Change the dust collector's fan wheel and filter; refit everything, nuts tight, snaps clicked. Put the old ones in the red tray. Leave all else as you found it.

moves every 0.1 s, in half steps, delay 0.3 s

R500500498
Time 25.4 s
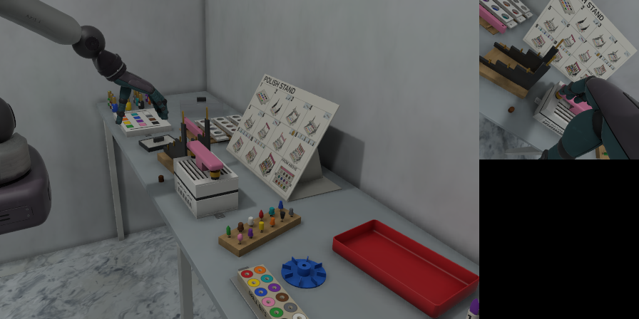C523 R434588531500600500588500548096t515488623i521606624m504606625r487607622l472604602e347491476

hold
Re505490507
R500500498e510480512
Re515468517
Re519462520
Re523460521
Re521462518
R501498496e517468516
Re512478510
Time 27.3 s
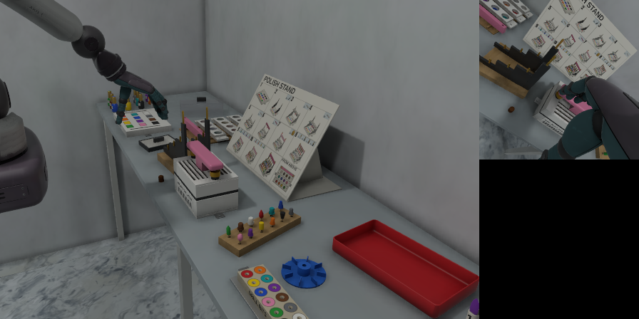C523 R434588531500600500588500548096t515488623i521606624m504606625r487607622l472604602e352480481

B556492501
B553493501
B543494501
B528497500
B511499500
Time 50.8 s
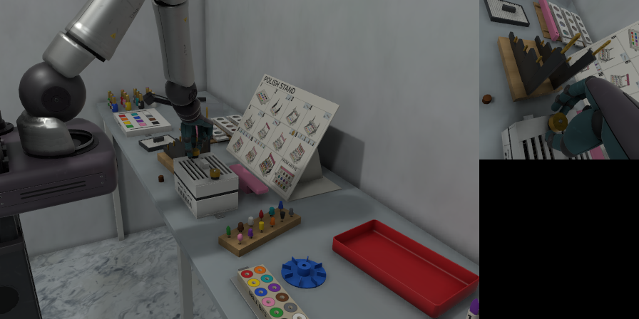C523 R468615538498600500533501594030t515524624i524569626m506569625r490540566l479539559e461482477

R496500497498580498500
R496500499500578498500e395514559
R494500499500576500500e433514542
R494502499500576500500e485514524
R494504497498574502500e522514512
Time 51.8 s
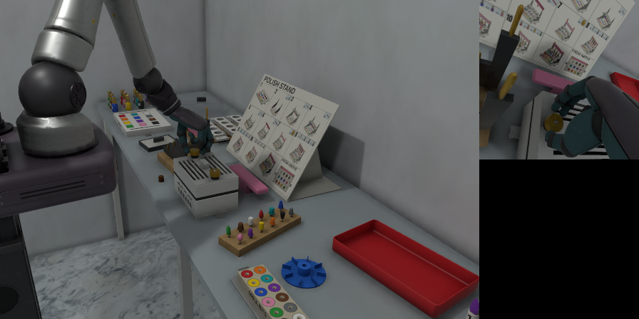C523 R470614538501600501600499502030t515524624i524569626m506569625r490540566l479539559e428482502

R494502497502648502500e567558531
R496500499502648502500e604560510
R498500500502648502500e635564485
R500500498500648502500t500505500i500494500m500495500e659568459
R503500496500648502500e661568433
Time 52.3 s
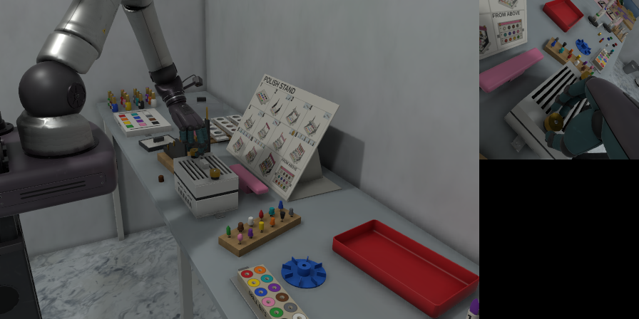C523 R469615538501600500559500419030t515524624i524569626m506569625r490540566l479539559e437491509

R503498496500624500500t500505500i500494500m500495500e634556430
R505496497500580500500t501500500i500498500m500495500
Rm500495500
R501498496500514500500m500497500
R500500498500480500500t502512497i499493498m500497498r500501499l500500499e513512494
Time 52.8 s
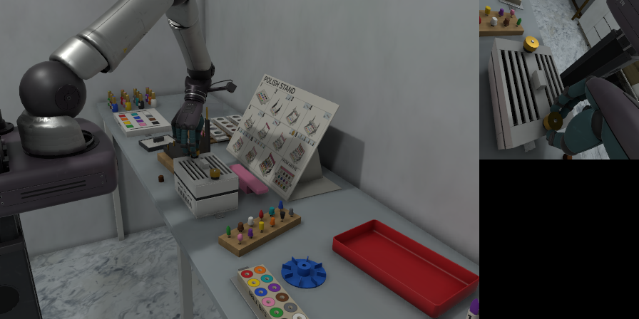C523 R468615538500600500463500407023t513527625i524564626m506565625r490540566l479539559e465503502

R500500498500432500500t502521494i498489497m500493496r500500497l501501498e517520495
R500500498502388500500t502528491i498487496m500489495l501501497
R500498498502364498500t501523493i498489497m500491496r500500497
R500498498500354498500t501524492i498488496m499490495r500500497l500500498
R500498498500352498500t501525492m499489495r500500497l500500498e456454508
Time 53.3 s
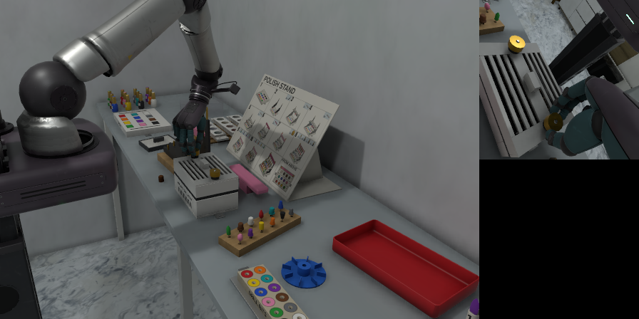C523 R469615538500600500458499409020t515527624i524563626m506562625r490540565l479539558e471506498

R498498498498352500500t500518495i499491497m500492497r500500497l500500498
R498498498500352500500t501520494i499490497r500500497l500501498
R498498498500352500500t502523492i498489496m500490495l500501498
R498498498500352500500t502525492i498488496m499488495r500501497l500501498
R498498500500354498500l500501498
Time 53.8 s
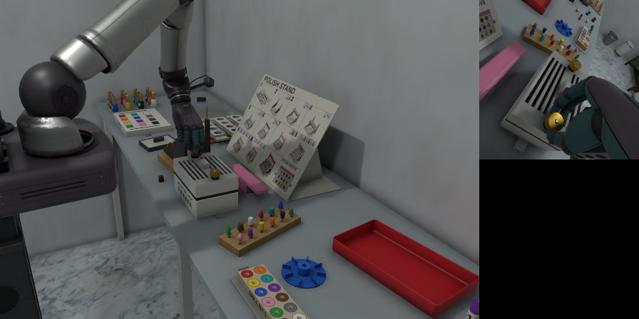C523 R469615538500600500544500410019t514528624i524562626m506562625r490540561l479540555e466501499

R498498500500354498500l500501498
R498498498500354498500r500501499
R498498498500352500500e521466412
R496498497500352500500
R496498497500352500500r499502499e556500389
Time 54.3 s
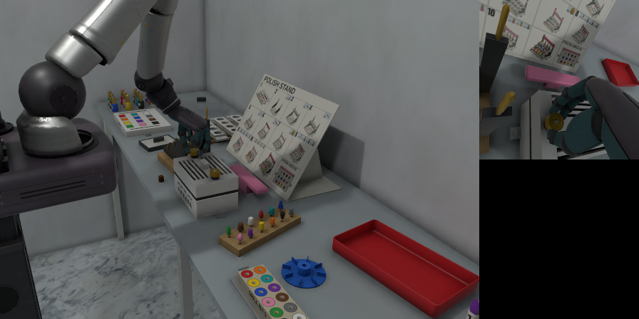C523 R469614538500600500600500503019t513528624i524562626m506563625r490541557l478541552e462490490

R494498497500352500500
R495498495502352500500
R497498495502352500500
R499498494500352500500
R499498494500352500500t506525491e574582445
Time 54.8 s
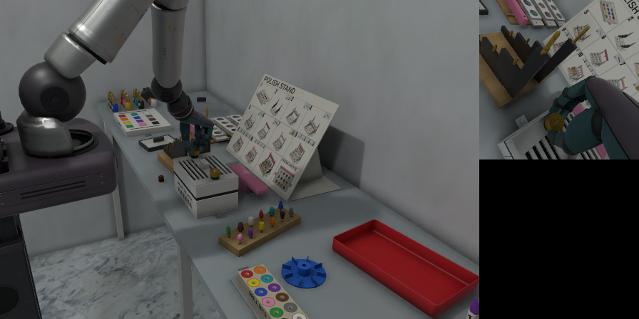C523 R469614538500600499548500588018t512528624i524561625m506563625r490543556l478542551e469486471

R499498494500352500500
R499498496500352502500
R499498496500352502500
R499498496500352502500
R499498496498352500500
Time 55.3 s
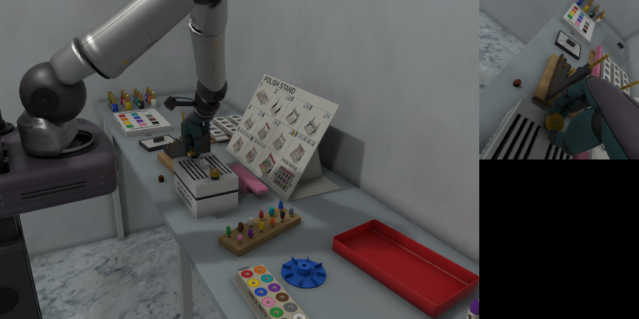C523 R469614538501600500448501586018t512528624i525561625m506563625r490543556l478542551e485500455

R499498496498352500500
R498498498498352500500
R498498498498352500500t502512497i498494498m500494497
R498498498498352500500t499500500i500499500m500499500
R498498498498378500500t500498500i500502500m500502500
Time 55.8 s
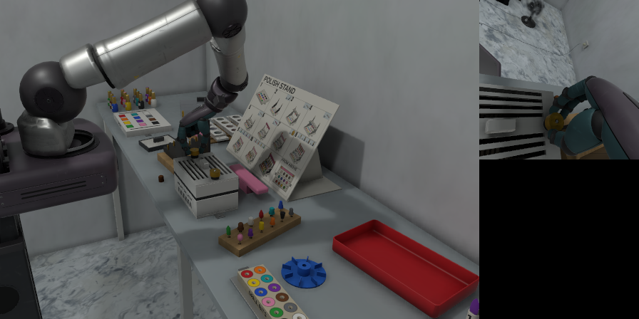C523 R469614538501600501400501498018t513529624i525562626m506563625r490543556l478542551e491515468

R498498498498422500500t500496500i500504500m500504500
Rt500495500i500507500m500506500r500499502l500499501
Rt501496500i499507500r501497503l501497503
Rt501499500i499504500r500499505l500499504
Rt502501500i499500500r500499503l500499503
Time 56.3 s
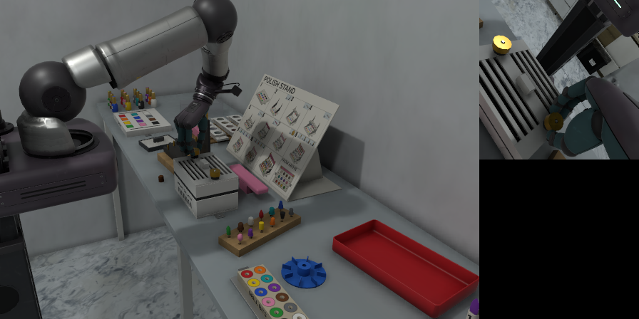C523 R469614538500600500441500419024t513526624i525564626m506565626r490543556l478542551e486519486

R498498498500508500500r500501505l500501504
R499498496500546500500t501501500r500499505l501499504
R501500496500592500500r500499505l501499504
R501500496500628500500m501500500
R501498496500642500500
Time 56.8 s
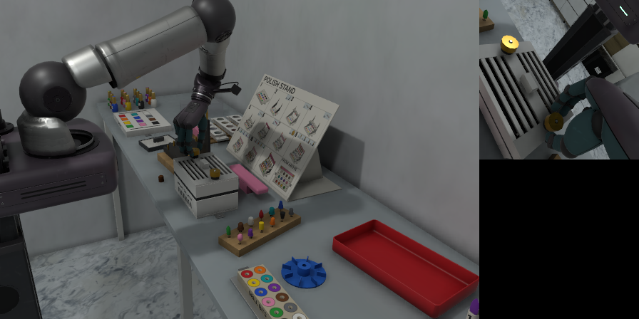C523 R469614538500600500444500417031t515523624i524569626m506570626r490541561l478540555e486519487

R498496498500646500500
R498496498502648500500
R498498498502650500500
R498498498502650500500
R498498498502650500500
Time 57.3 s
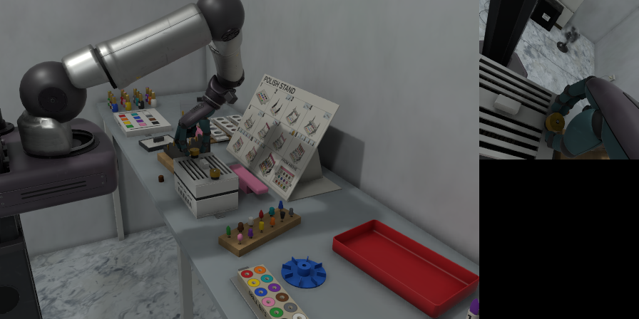C523 R469614538501600499402501481030t515524624i524569626m507570626r490540566l479539559e490516473

R498498498502648500500
R498498498502648500500
R498498498502650500500
R499498496502650498500
R499498496500650498500e418428588
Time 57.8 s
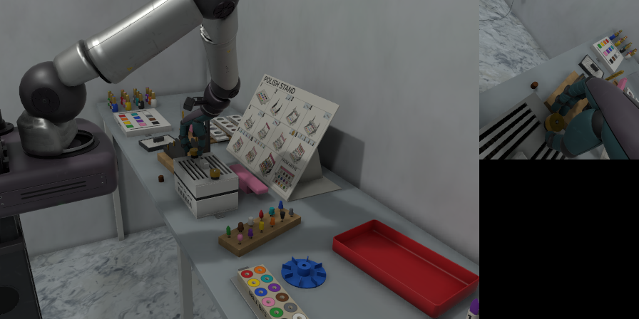C523 R469614538500600499434501575030t515524624i524569626m507570626r490540566l479539559e487503455

R501498496500648498500
R503498494500648498500
R503498494498648498500
R501498494498648498500e435498616
R497498493498648498500
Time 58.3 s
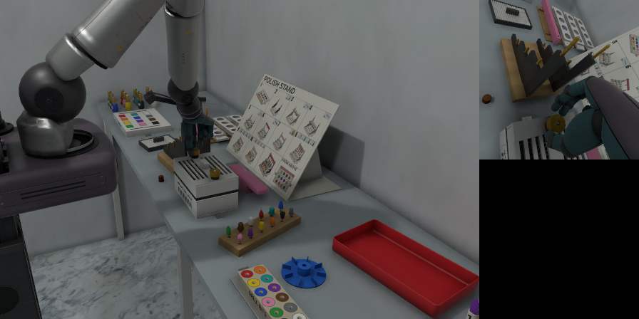C523 R469614539499600500532500595030t515524624i524569626m507570626r490540566l479539559e473488466

R495500493496648497500
R493500495496648499500
R491500496498648502500t501502500
R491500496498648502500
R493498497498648502500t500501500
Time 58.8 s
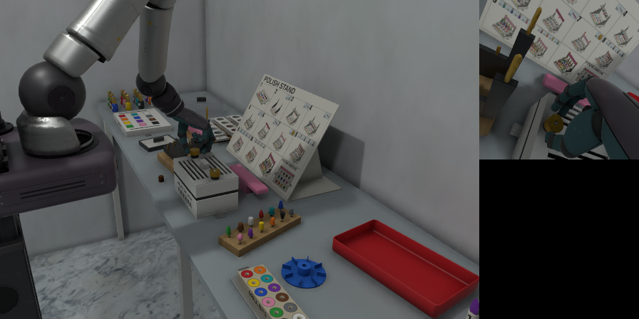C523 R470614538500600502598500521031t515523624i524569626m507570626r490540566l479539559e461487487

R494498497498648502500
R496498499500648502500
R496500499500648502500
R498500500500648500500t500505500i500493500m500494500
R498500500500648502500e561550477
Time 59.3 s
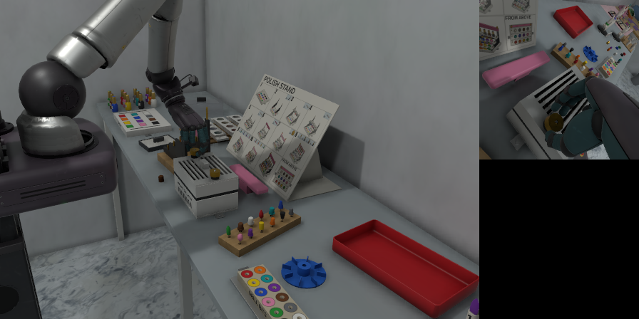C523 R469614538500600501567500426030t515525624i524569626m507570626r490540566l479539559e462497499

R498498498500640502500t500505500i500493500m500494500e581556450
R498498498500602502500t500499500i500498500m500494500e573548449
Rt501499500i500498499m500494500
Rt502503499i500496499m500498499
R500498500502498500500t503514497i499493498m499496497r500500499l500500499
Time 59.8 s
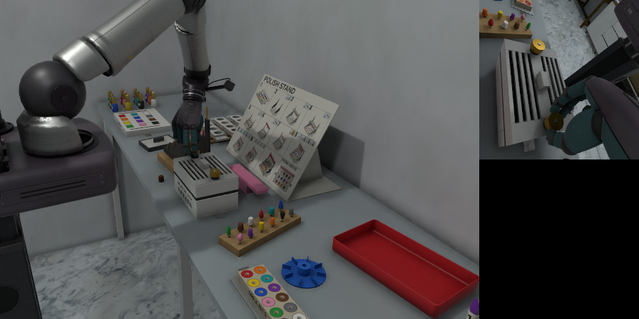C523 R469614538501600500470500405022t514527625i524564626m507564626r490540566l479539559e472507498

R500500498502454500500t503523494i498489497m499492496r500500497l501500497
R500498498502408500500t503527491i497486495m499488494
R498498498500372500500t503522493i498487496m500490496r500500497
R498498498500358498500r500500497l501501497e456468528
R498498498500354498500e452454517
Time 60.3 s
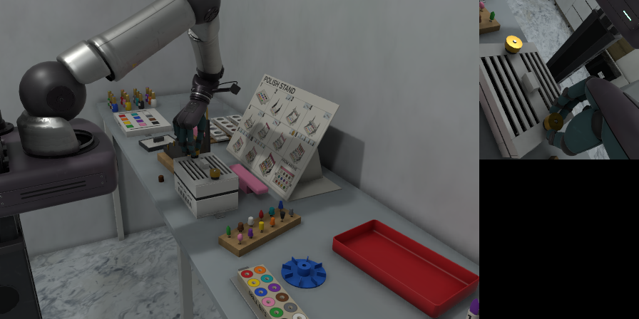C523 R469614538500600500452500412019t514528624i524563626m506562625r490540565l479539558e478511494

R500498498500352498500t502522493r500500497
R500498498498352500500t503525491i497485495m499489495r500500497l500500498
R500498500498352500500l500500498
R498498500500352500500r500501497
R498498500500354500500l500501499
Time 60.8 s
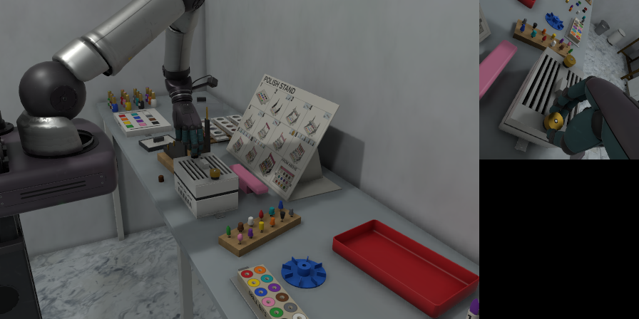C523 R469614538500600501544501410018t514529624i524562626m507562625r490540561l479540554e469504498

R498498500500354500500
R498498500500352498500
R498498500500352500500r499501499l500501499
R496498499502352500500e523470403
R496498497502352500500
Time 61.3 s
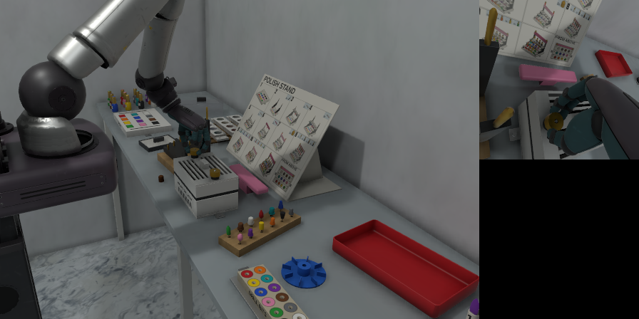C523 R469614538500600500600500493018t514529624i524562626m506561625r490541557l479540552e466493489

R494498497502352500500i498486495r500502499e550504387
R494498497500352500500
R494498497500352500500
R495498495500352500500
R497498493500352500500e566568441
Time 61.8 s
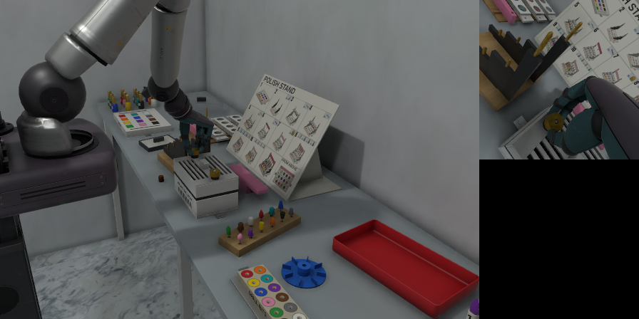C523 R469614538500600500557500582018t513528624i524562626m506561625r490542556l478541551e471487470

R497498493500352500500
R497498493500352502500e553576510
R497498493500352502500
R497498495500352502500
R499498496498352502500
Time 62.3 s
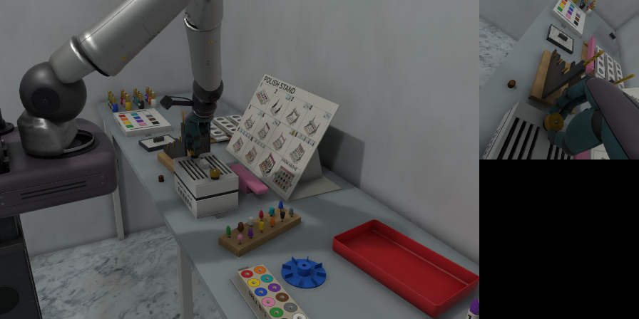C523 R469614538501600500458501591018t513528624i524561626m506561625r490543556l478541551e483497456

R499498496498352500500
R499498496498352500500
R499498496498352500500t503519494i498490497m500492497
R499498496498352500500t501507499i499496499m500497499
R501498496498360500500t500499500i500501500m500501500
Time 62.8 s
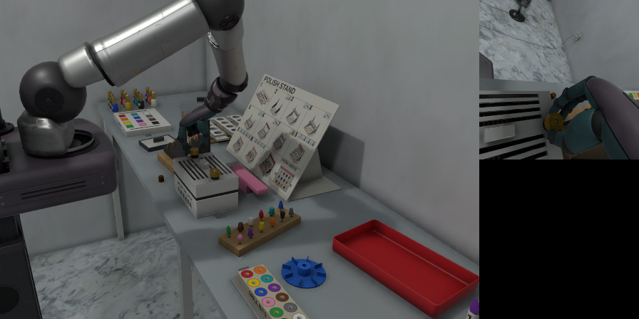C523 R469614538500600501400500509018t513528624i524562626m506561625r490543556l478541551e490512468

R501498496498400500500t500497500i500503500m500503500
R500498498498444500500t500495500i500505500m500505500
Rt501495499i500508499m500508499r500498504l500500503
Rt501498500i500506499m500506500r500499504l500499503
Rt501501500i500502500m500503500r500498507l501498506
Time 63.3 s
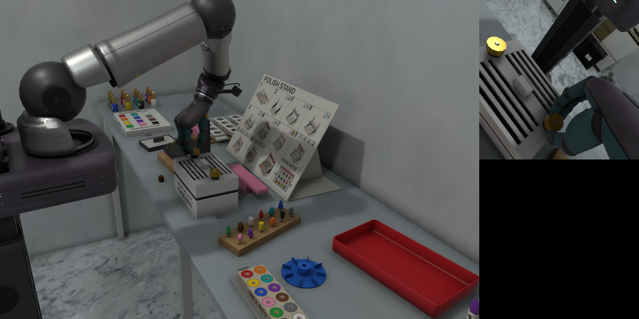C523 R469614538500600501438500422022t513526625i524564626m506563625r490543556l478541551e485517486

Rr500500504l500499504
R498498498500526500500r500500504l500500503
R498498498500570500500r500500502l500500502
R501498496500612500500t501500500r500500502
R501498496502636500500
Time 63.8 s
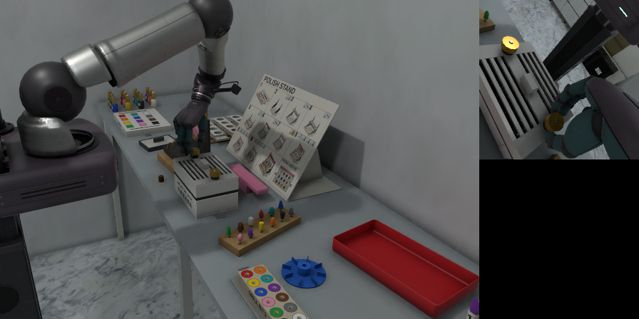C523 R469614538500600500445500416031t514524624i524570626m507570625r490541562l479540556e484517488

R499498496502646500500r500499501l501500501
R499498496502650500500r500499501
R498498498502650500500
R498498498502650502500r500500501l500499501
R498498498502650502500
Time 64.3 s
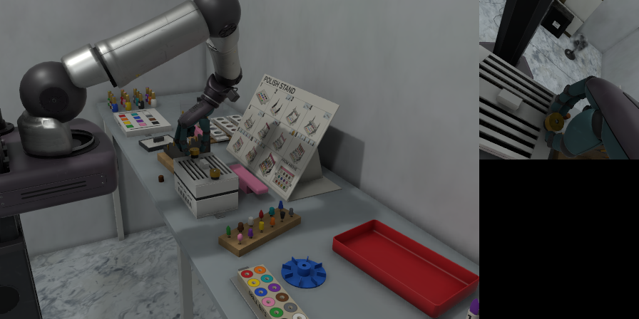C523 R469614538501600500405501470030t515524624i524569626m507570625r490541565l478540558e489515476

R499498496502650502500
R501498496502650500500
R499498496502650500500
R499498496500650500500
R499498496500648500500e433432563
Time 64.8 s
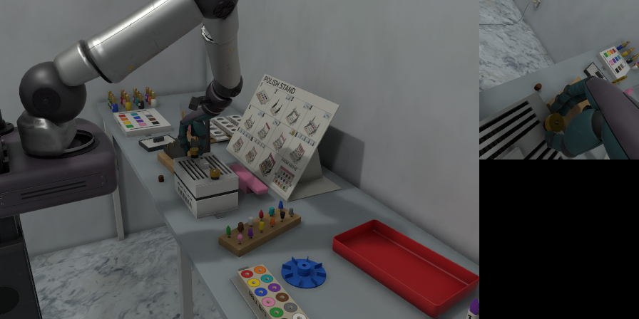C523 R469614538500600500426500568031t515524624i524569626m507570625r490540566l479539560e487503457

R501498496500648498500
R501498496500650498500e431460607
R501498494498650498500
R502500492498650498500e442496613
R500500492498648498500e455514607
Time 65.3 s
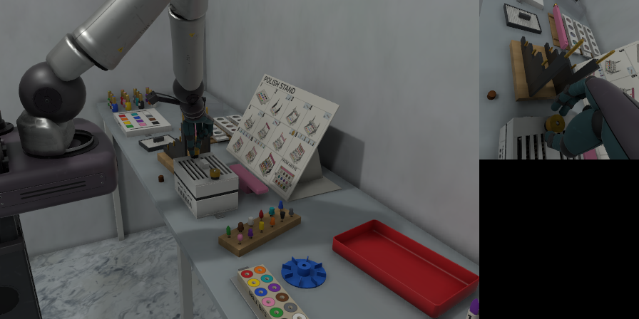C523 R469614539499600500521500598031t515524624i524569626m507570625r490540566l479539560e475489463

R498500491496648497500e473530597
R495500493496648499500
R493500493496648499500
R493500495498650500500t500501500
R493500495498650500500
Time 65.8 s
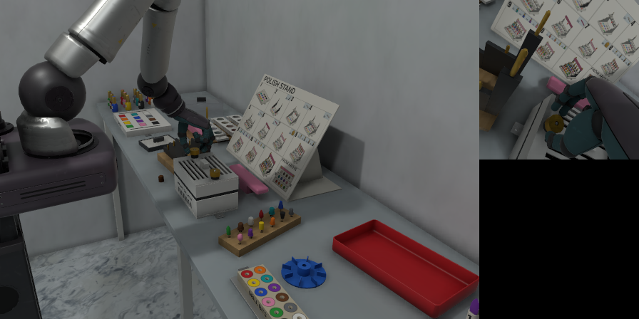C523 R470614539500600502595500531031t515524624i524569626m507570625r490540566l479539560e464488484

R493498497500648502500
R494498497500648502500
R496498497500648502500
R498500498500648502500
R498500498500648502500t500505500i500493500m500495500
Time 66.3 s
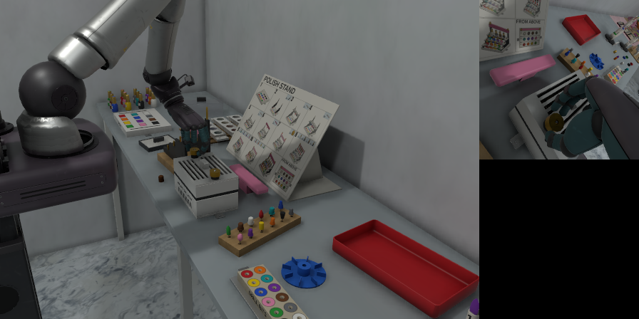C523 R469614538501600501574500433030t515524624i524569626m507570625r490540566l479539560e465498497

R498500498500648502500e561546467
R498498498500622502500t500505500i500493499m500495500e566546454
R500498498500578502500t500499500i500495500m500495500
Ri499498500m500495500
Rt502510498i499495499m500497499r500500499l500500499
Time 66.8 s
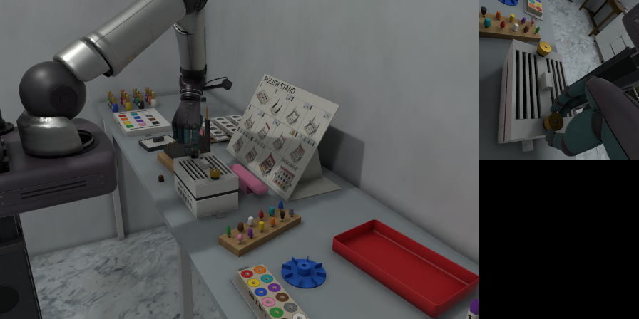C523 R469614538501600500480501402024t515526625i524565626m507566625r490540566l479539560e472507498

R498498500500478500500t502519495i498491497m499493497r500500497l501500497e504508503
R498500500500432500500t503525492i498487495m499490495
R498498498500388500500t502524492m499489495r500500497
R496498497500362500500t502525492i497485495m500488495r500500497l501501497
R498498498500352500500e455460522
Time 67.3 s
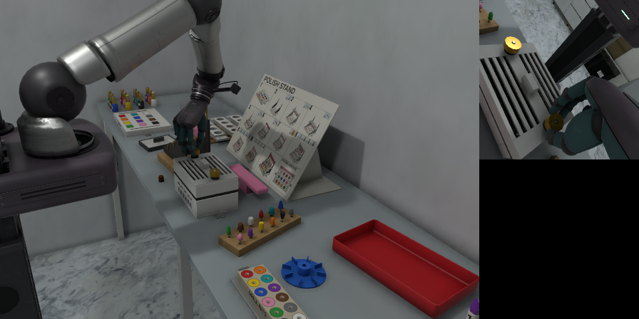C523 R469614538500600500449500414020t515528625i524562626m506564626r490540565l479539559e478511493

R498498498500350500500r500500497
R498498498500350500500t501524491r500500497l500500498
R498498498498350500500
R498498498498350498500t500524491r500501497l500500498
R496498497500350498500
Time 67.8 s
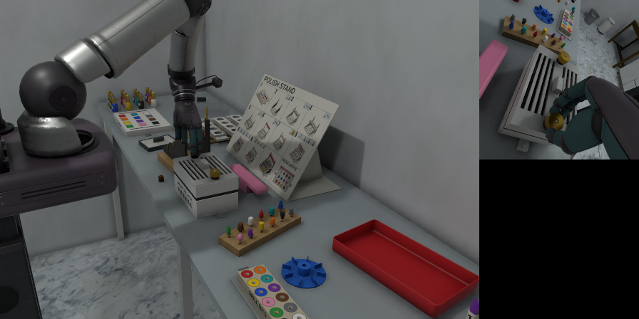C523 R469614538500600500534500406018t516529624i524562626m506563625r490540561l479540555e472507497

R496498497500350500500
R496498497500350500500i498486495r499501499l500501499
R497498495500350500500e511454412
R497498495500350500500
R497498495500352500500r500501499l500501499e529476393
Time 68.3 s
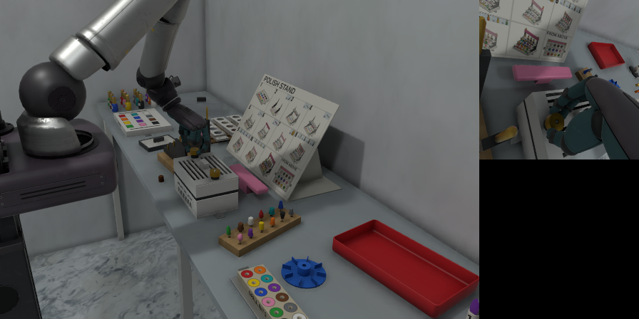C523 R469614538500600500598500482018t514529624i524562626m506563625r491541557l479540552e468496490

R497498495500352500500
R497498495500352500500
R497498495500352500500
R497498495502352500500
R499498494502352500500t504525491r500501500
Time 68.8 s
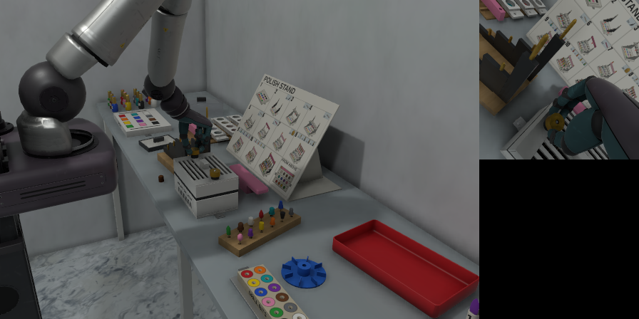C523 R469614538500600500565500576018t513529624i525561626m506563625r490542556l478541551e472488471

R499498494502352500500e552558471
R501498494500352500500
R501498496500352500500
R499498496500352500500t505525492
R498498498498352502500
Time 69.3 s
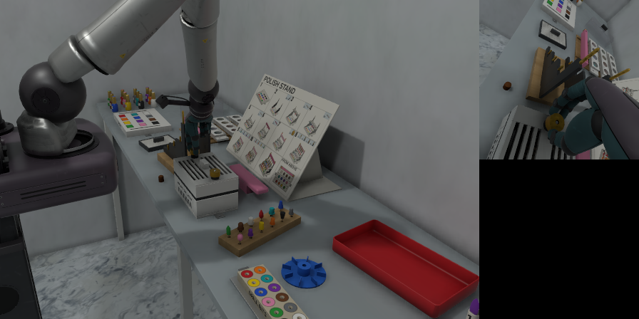C523 R469614538500600500467500594018t513529624i525560626m506563625r490543556l478541551e481495456

R498498498498352500500
R498498498498352500500
R498498498498354500500
R498498498498354500500t502513497i498493498m500494498
R498498498498354500500t499500500i500499500m500499500
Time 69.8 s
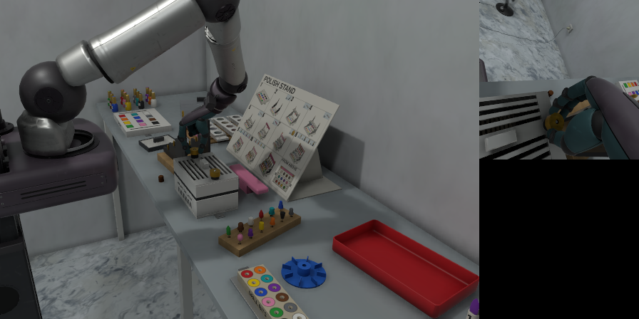C523 R469614538501600501402500519018t514529624i525561626m506563625r490543556l478541551e488508467

R498498500498376500500t500498500i500502500m500502500
R498498500498420500500t500496500i500504500m500504500
Rt500495499i500509499m500507499r500499502l500499501
Ri499508499r500500504l500498505
Rt501499500i499505500m500503500r500499505l500499504
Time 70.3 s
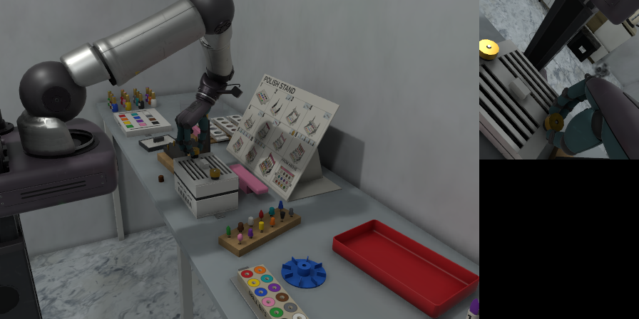C523 R469614538500600501432501426021t514527625i525562626m506564626r490543556l478541551e484515486

Rt501501500i499500500r500497505l500499503
R498498498500508500500m500499500r500497504l501499504
R498498498500546500500m500499500r500498503l501499504
R501498496500592500500r500500502l501500504
R501500496500628500500r500500502
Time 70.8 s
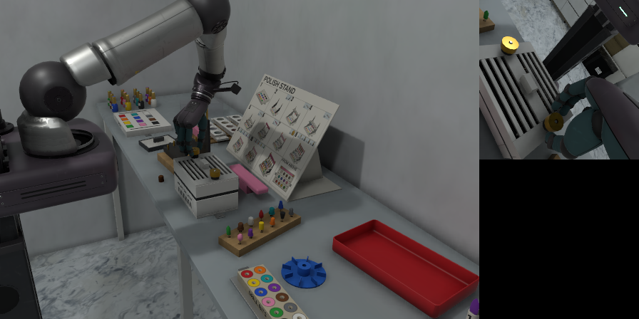C523 R469614538500600500445500416032t515523624i524571626m506570625r490542561l478540555e483515489

R501498496500644500500
R498498498502648500500r500500502
R498498498502650500500
R499498496502650500500
R499498496502650502500
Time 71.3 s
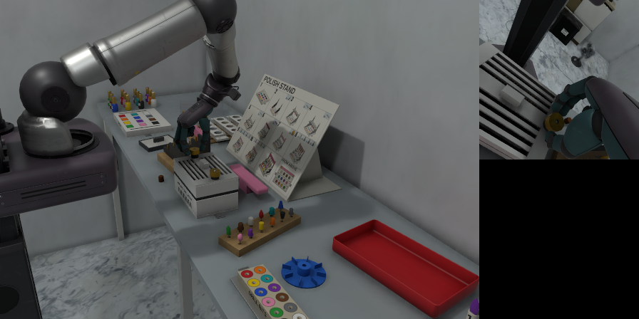C523 R469614538501600500408501461031t515524624i524569625m506569625r490540565l479539559e487513480

R499498496502650502500
R500498498502650500500
R501498496502650500500
R499498496502650500500
R499498496502648500500
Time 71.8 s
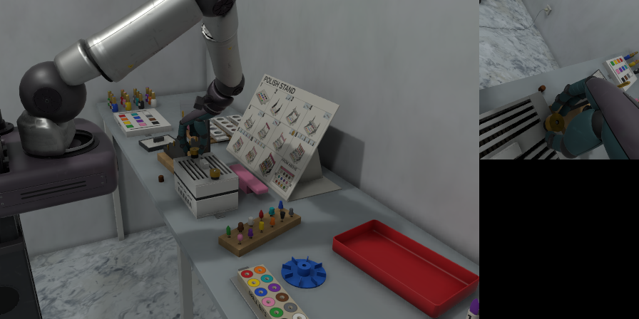C523 R469614538500600500420500560031t515524624i524569625m506569625r490540566l479539560e486503460

R499498496500648498500e446452559
R501498496500648498500
R501500494498650498500
R502500492498650498500e452492611
R500500492498650498500e460508612
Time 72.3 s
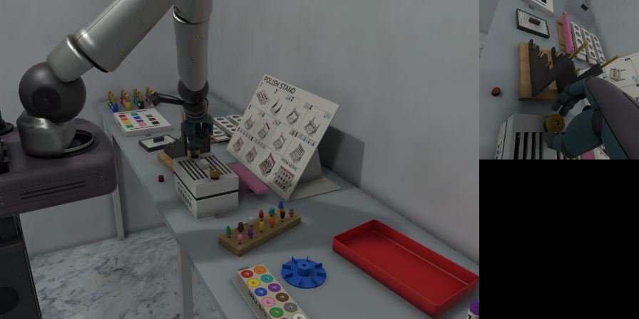C523 R469614539499600500511500599031t515524624i524569625m506569625r490540566l479539560e477491460

R498498491498648498500e471524607
R495498493498648500500e479536600
R493500495498648500500t500501500
R493500495498650502500
R493500495498650502500
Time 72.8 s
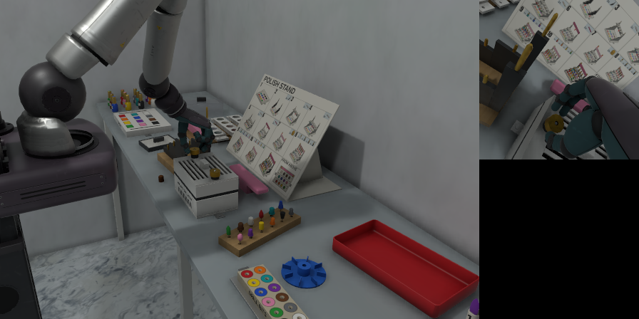C523 R470614539500600501591500540031t515523624i524569625m506569625r490540566l479539560e468489480

R495498495498650502500
R494498497498648502500
R496498497498648502500
R496500497498648502500
R498500498498648502500t500504500i500495500m500495500
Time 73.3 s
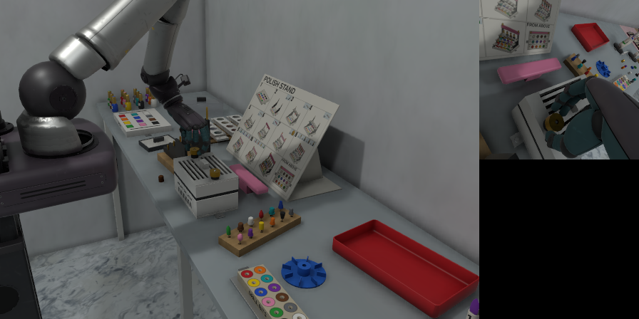C523 R469614538500600501581501441030t515524624i524569625m506569625r490540566l479539560e467498495

R498500498500646500500
R500498498500638500500i500495500m500495500e550534463
R500498498500600500500t500499500i500495500m500495500
R501498496500556502500i500495500m500495500
Rt501502500i500499500m500499500
